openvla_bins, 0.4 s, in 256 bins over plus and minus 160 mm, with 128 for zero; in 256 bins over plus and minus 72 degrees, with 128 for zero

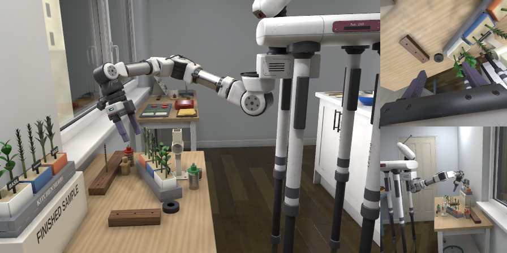R -202 28 1068, 36 92 14, 28 -26 93, 80. Base. Camera 539, -3 -97 -25

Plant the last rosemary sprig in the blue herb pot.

125 97 67 136 161 150 185 128 128 128
